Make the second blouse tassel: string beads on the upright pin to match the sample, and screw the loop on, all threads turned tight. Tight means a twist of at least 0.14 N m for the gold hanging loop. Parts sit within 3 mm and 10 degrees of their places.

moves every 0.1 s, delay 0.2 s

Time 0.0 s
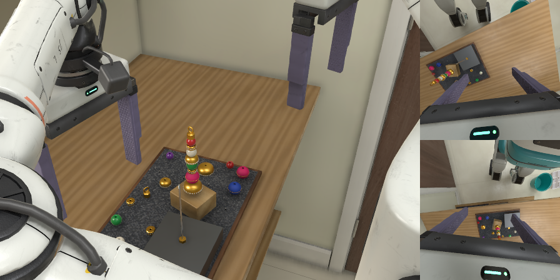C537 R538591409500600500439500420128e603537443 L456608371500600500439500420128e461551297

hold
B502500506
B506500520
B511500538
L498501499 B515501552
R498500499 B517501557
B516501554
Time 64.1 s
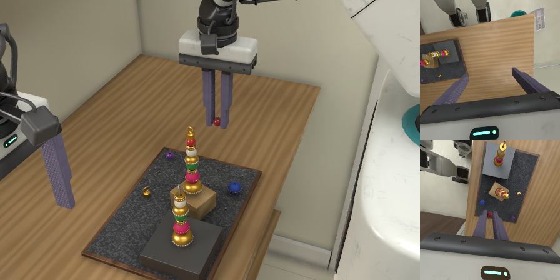C537 R499623432500600500405500532016e566565464 L440608346500600500460500408128e463551275

R483492459499492500500e469486484
R482503456499491500500e466491482
R482509455500491500500
R483514457500491501500
R484516461499492501500
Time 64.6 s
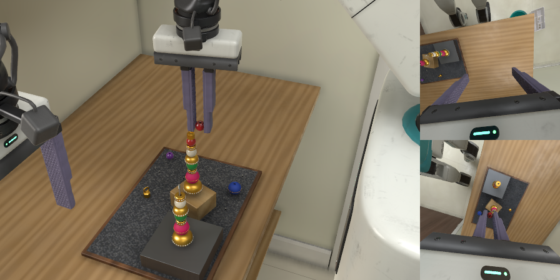C537 R490615411500600500402500518016e549556456 L440608346500600500460500408128e463551275

R488516471499494501500
R492515481499496500500
R497511490
R499506497
hold
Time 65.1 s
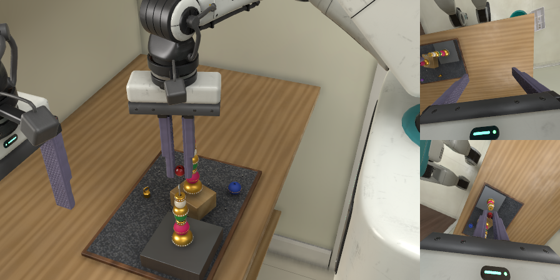C537 R483623392500600500400500505016e535558447 L440608346500600500460500408128e463551275

hold
R500500500
hold
hold
R500502500
R500504500
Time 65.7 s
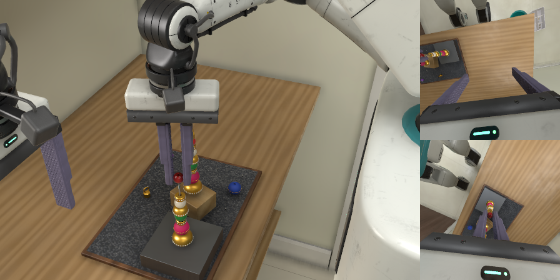C537 R483624391500600500400500505016e534558447 L440608346500600500460500408128e463551275

R500505500
R500505500
R500505500
R500505500
hold
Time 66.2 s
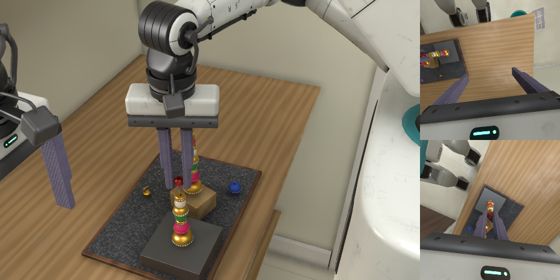C537 R483627391500600500400500505016e534559447 L440608346500600500460500408128e463551275

hold
hold
R500505500
R500511500
R500511500
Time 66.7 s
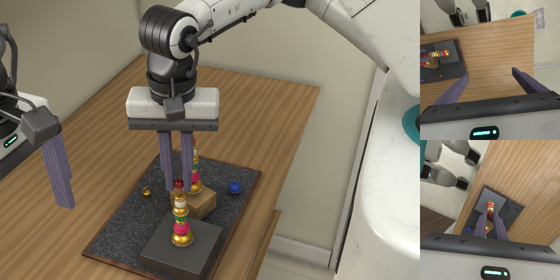C537 R483628391500600500400500505016e533560447 L440608346500600500460500408128e463551275

R500507500500500500511
R500504500
hold
hold
hold
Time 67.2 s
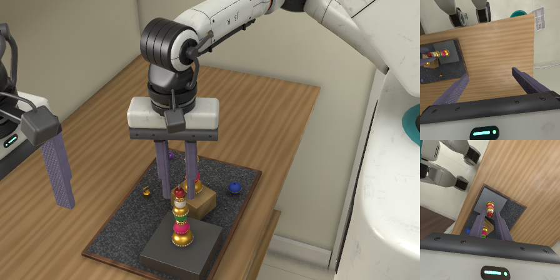C537 R483632391500600500400500505027e533562447 L440608346500600500460500408128e463551275

hold
R499487502e503490499
R498475504500499500500
R494475510500496500500
R490482519500493500500
R485497528500491500500
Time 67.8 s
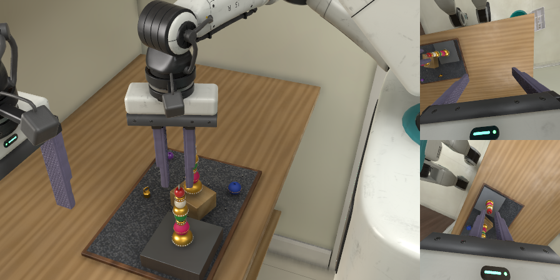C537 R482625393500600500400500503027e534559447 L440608346500600500460500408128e463551275

R482513533501490500500
R482524535501489500500
R481529535500489500500
R481531535500489500500
R481532534500489501500
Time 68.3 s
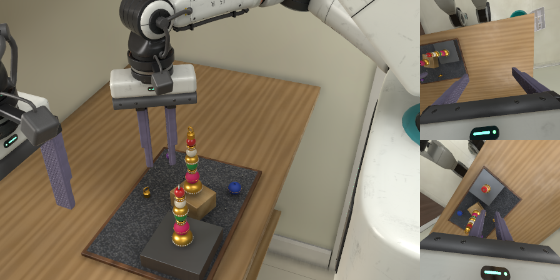C537 R473630409500600500401500485027e536563450 L440608346500600500460500408128e463551275

R482533531501490501500
R485535527501491501500
R489537520500493501500
R493537513500496500500
R496529506501498500500
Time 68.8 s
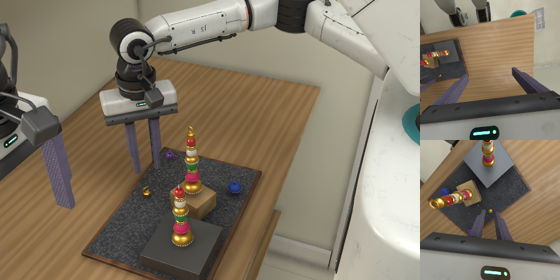C537 R464649427500600500406500466027e534574451 L440608346500600500460500408128e463551275

R498520502501499501500
R500510500
R500503500
R500501500
hold
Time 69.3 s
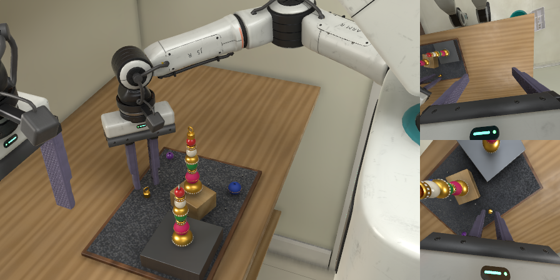C537 R462660429500600500407500464027e533581451 L440608346500600500460500408128e463551275

hold
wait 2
R500505500e499498499
R499512501
R499515501
R499515500
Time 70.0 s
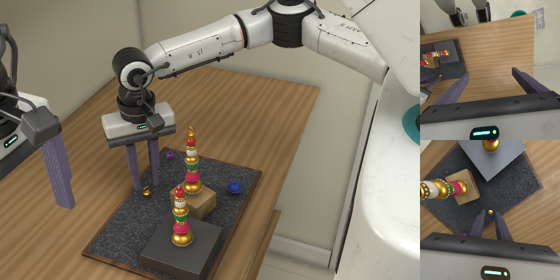C537 R462662429500600500407500464027e533580451 L440608346500600500460500408128e463551275

R499512499
R500508500500500500472
hold
R500501500
hold
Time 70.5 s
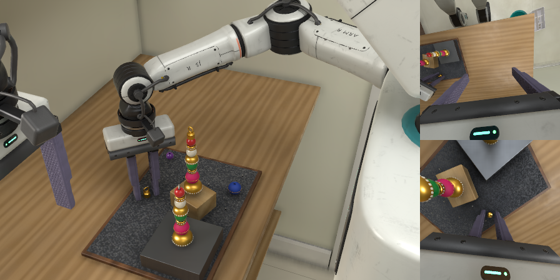C537 R462668429500600500407500464027e532584450 L440608346500600500460500408128e463551275

hold
hold
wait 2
R502487496500495500500
R505474492500489500500
R508467486500481500500
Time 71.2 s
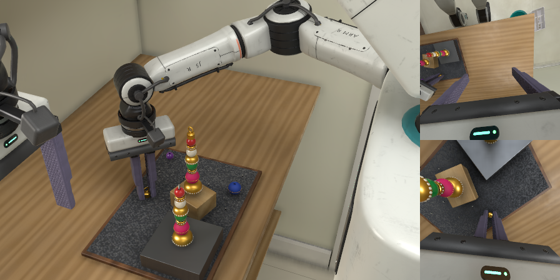C537 R462669429500600500407500464013e532584450 L440608346500600500460500408128e463551275

R511466481500473499500
R513466477500468499500
R514466475500466499500
R514466475500465499500
R514467475500465500500
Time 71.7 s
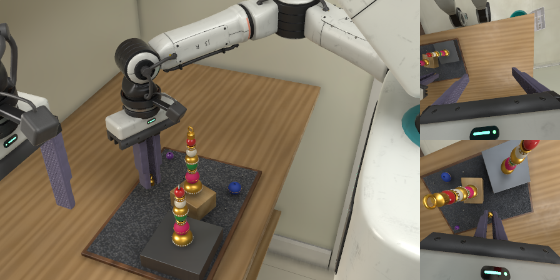C537 R467652420500600500430500429013e535576452 L440608346500600500460500408128e463551275

R515467475500465500500
R514467475500465499500e498484495
R514468474499465499500e498482494
R514471474500466499500
R514478476500467499500
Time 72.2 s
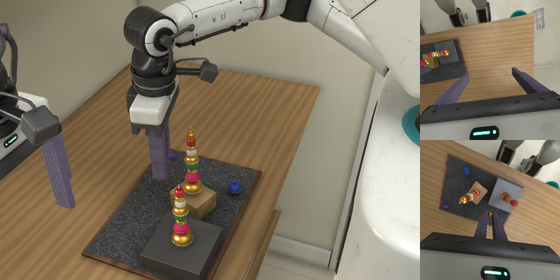C537 R475633406499600501490501400013e535567451 L440608346500600500460500408128e463551275

R512486477500468499500
R510496482500475500500
R507503488500483500500
R504505493499490500500
R501503497499496500500
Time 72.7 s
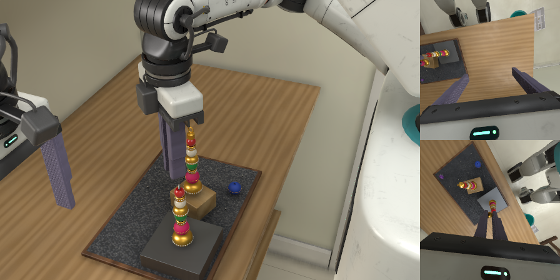C537 R482622394500600501548501413013e533563448 L440608346500600500460500408128e463551275

R500501499
hold
hold
R500502500
R500504500
R500505500
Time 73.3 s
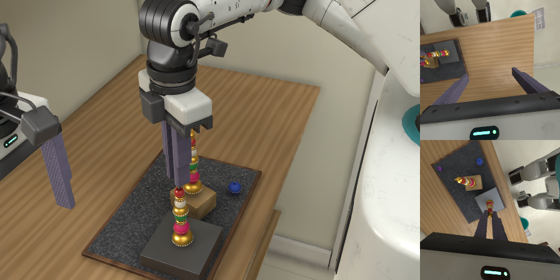C537 R483624392500600500556500417013e533564448 L440608346500600500460500408128e463551275

R500505500
R500505500
R500506500
R500506500
R500505501
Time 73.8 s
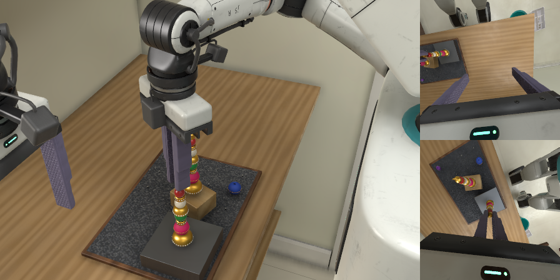C537 R483626392500600500556500417013e533565448 L440608346500600500460500408128e463551275

R500504501
hold
R500500500
hold
hold
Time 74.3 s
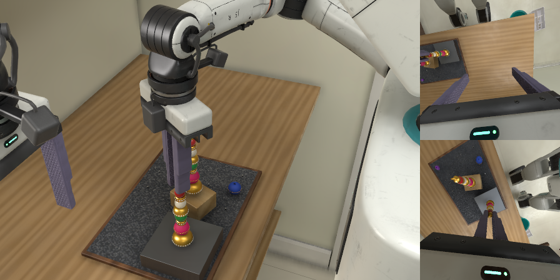C537 R483628392499600500556500417013e533566448 L440608346500600500460500408128e463551275

hold
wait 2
R500500500500504500500
R500501500500521499500
R500501500500539499500
R501501500500545500500
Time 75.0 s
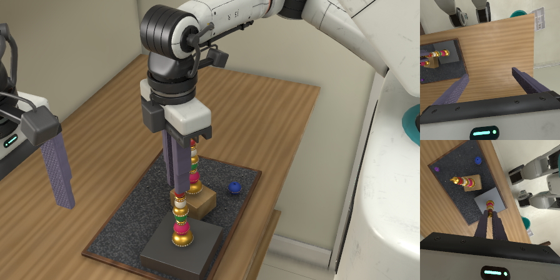C537 R483628392500600500550500414013e532566448 L440608346500600500460500408128e463551275

R501501500500546500500
R500501500500546500500
R500501500500546500500
R500501500500547500500
R500501500499547500500
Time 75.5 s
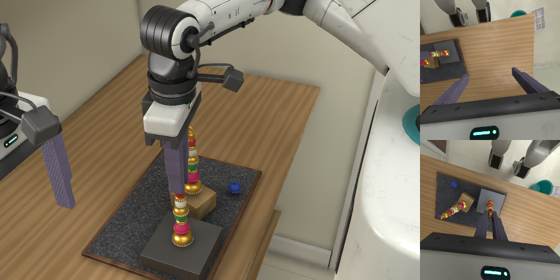C537 R483628392500600500467500406013e533564448 L440608346500600500460500408128e463551275

R500500500499546500500
R500500499500546500500
R500500499500546500500
R500501500500546500500
R500501500499546500500
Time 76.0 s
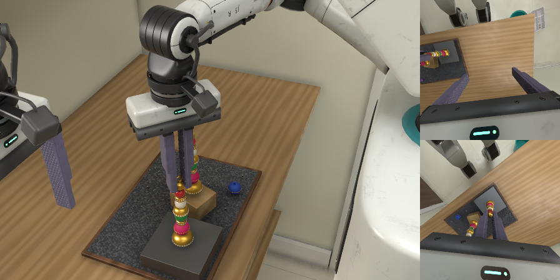C537 R483628392500600501406500467013e533561447 L440608346500600500460500408128e463551275

R500500500499546501500
R500501500500547500500
R499501500500547500500
R499500500500546500500
R500501500500546501500
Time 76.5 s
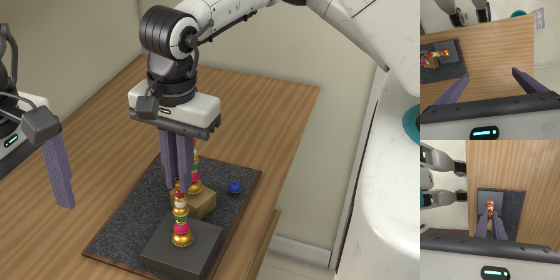C537 R483628392501600500415500553013e534559447 L440608346500600500460500408128e463551275

R500501500500546501500
R500501500500546500500
R499501500500547500500
R499500500500547500500
R500501500500546500500
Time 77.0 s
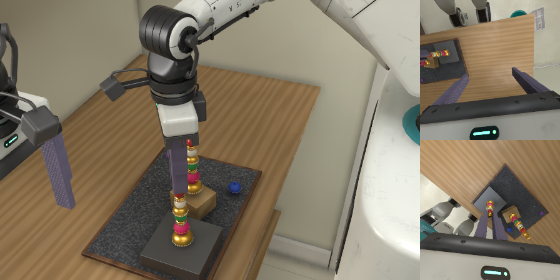C537 R483628392500600500488500599013e534556446 L440608346500600500460500408128e463551275

R500501500500546500500
R500501500500546500500
R500500500500546500500
R500501500500546500500
R500501500501546500500
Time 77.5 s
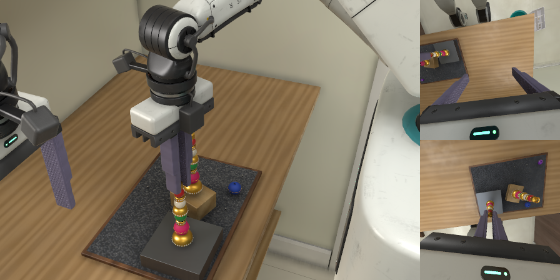C537 R483628392500600500570500571013e535552445 L440608346500600500460500408128e463551275

R500501500501547500500
R500501500500547500500
R500500501500546500500
R500500500500544500500
R500501500500528500500
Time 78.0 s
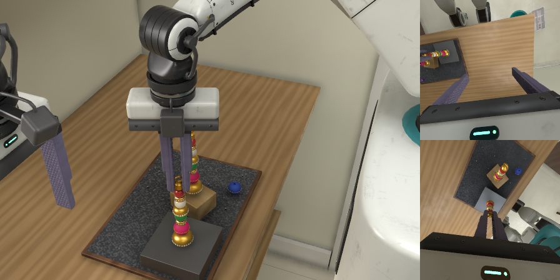C537 R483628392500600500599500490013e536547443 L440608346500600500460500408128e463551275

R500501500500510500500
hold
hold
R500501500500500500511
hold
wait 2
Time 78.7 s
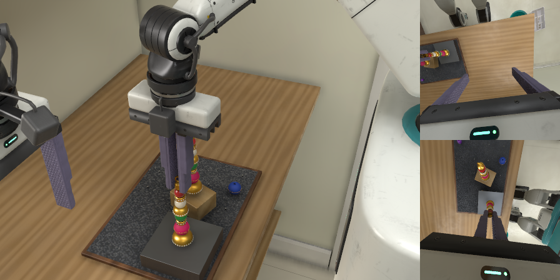C537 R483628392500600500590500457013e537545441 L440608346500600500460500408128e463551275

R500500500500499500500
hold
R500500500500489500500
R500500500500468500500
R500500500500453500500
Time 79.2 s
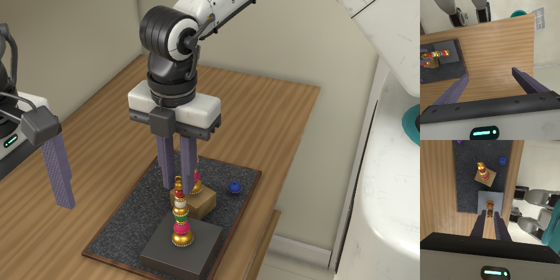C537 R483628392500600500590500457024e537545441 L440608346500600500460500408128e463551275

R500500501500448500500e498509504
R500500501500447500500
R500500500500447500500
R500501500500447500500
R500500500500447500500
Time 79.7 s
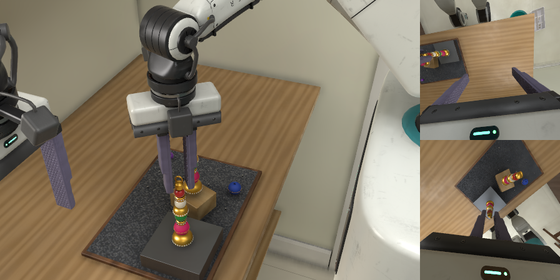C537 R483628392500600500592500538024e536550444 L440608346500600500460500408128e463551275

R500500500500448500500
R500500500500448500500e498507502
R500500500500447500500
R500500500500447500500
R500501500500447500500
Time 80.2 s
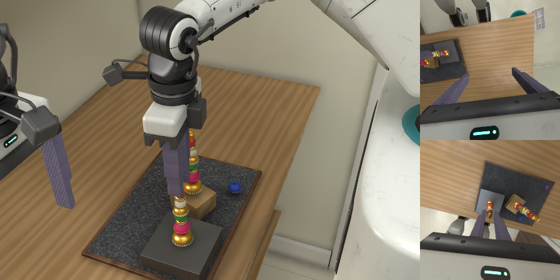C537 R483628392500600500516500599024e535556446 L440608346500600500460500408128e463551275

R500501500500447500500
R500500500500447500500e499505501
R500500500500447500500
R500500499500447500500
R500501500500447500500
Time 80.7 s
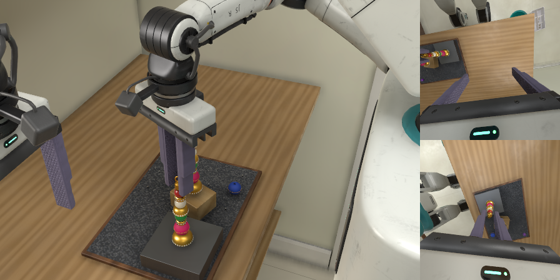C537 R483628392500600500424500565024e534561447 L440608346500600500460500408128e463551275

R500500500500447500500
R500500500500448499500e498505500
R500500500500448500500
R500500500500447500500
R500500500500457500486
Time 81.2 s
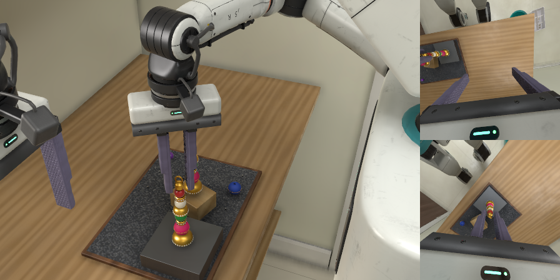C537 R483628392500600500405500470024e533565448 L440608346500600500460500408128e463551275

R500500500500479500500
hold
R500500500501499500500
hold
hold
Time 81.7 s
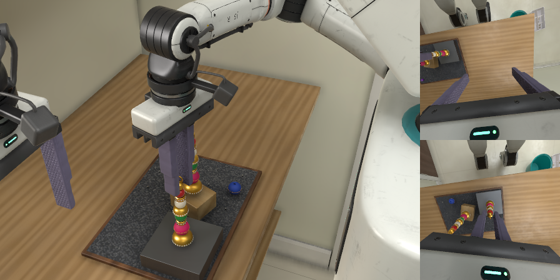C537 R483628392500600500438500422013e532567448 L440608346500600500460500408128e463551275

R500500500500511500496
R500500500500532500500e502494500
R500500500500547500500
R500500500500552500500
R500500500500553500500
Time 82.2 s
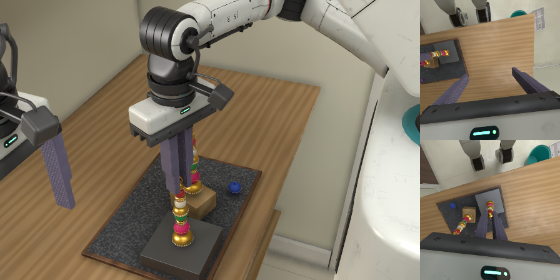C537 R483628392500600500422500437013e532566448 L440608346500600500460500408128e463551275

R500500500500553500500e502491499
R500500500500553500500
R500500500500553500500
R500500500500553501500
R500500500500553501500
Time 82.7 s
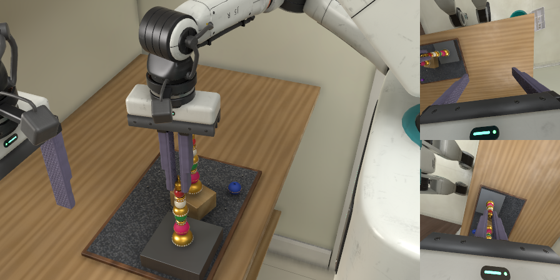C537 R483628392500600500406500533013e533562447 L440608346500600500460500408128e463551275

R500500500500553500500e503489498
R500500500500553500500
R500500500500553500500
R500500500500553500500
R500500500500553500500
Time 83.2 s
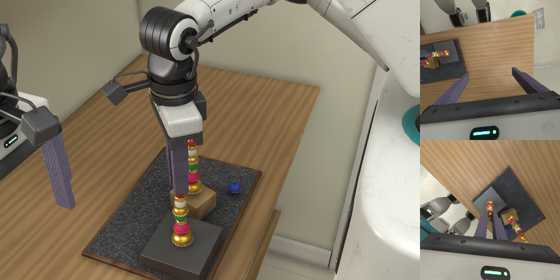C537 R483628392500600500479500598013e534557446 L440608346500600500460500408128e463551275

R500500500500553500500e502489496
R500500500500553500500
R500500500500553500500
R500500500500552500500
R500500500500552500500
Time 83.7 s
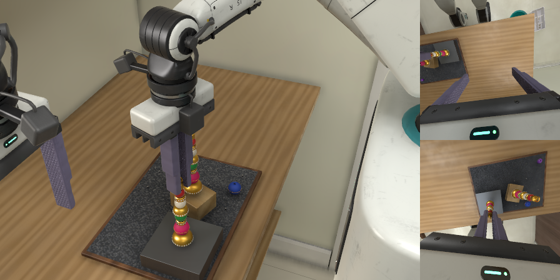C537 R483628392500600500572500569013e535553445 L440608346500600500460500408128e463551275

R500500500500553500500e503486494
R500500500500553500500
R500500500500543500500
R500500500500521500500
R500500500500505500500
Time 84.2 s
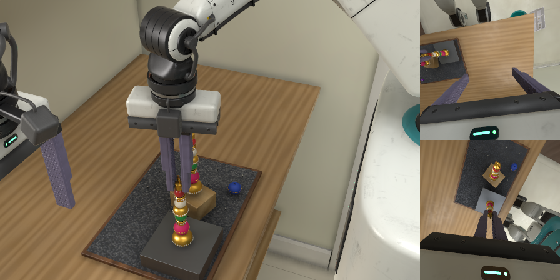C537 R483628392500600500597500475013e537546442 L440608346500600500460500408128e463551275

hold
hold
R500500500500500500511
hold
hold
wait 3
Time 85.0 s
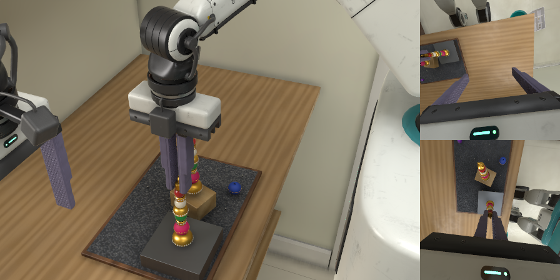C537 R483628392500600500590500457014e537545442 L440608346500600500460500408128e463551275

R500500500500490500500
R500500500500469500500
R500500500500453500500
R500500501501448500500
R500500500500447500500
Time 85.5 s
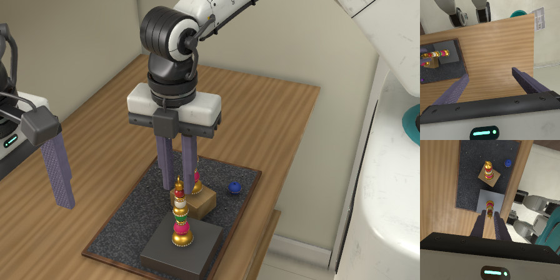C537 R483628392500600500598500478024e537547443 L440608346500600500460500408128e463551275

R500500500500447500500
R500500500500447500500e498507502
R500500500500447500500
R500500500500447500500
R500500500500447500500
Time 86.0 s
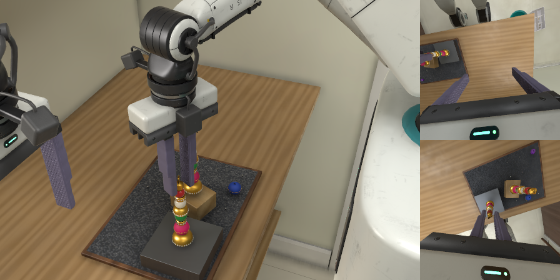C537 R483628392500600500570500571024e535553445 L440608346500600500460500408128e463551275

R500500500500447500500
R500500500500447500500
R500500500500447500500e499506502
R500500500500447500500
R500501500500447500500
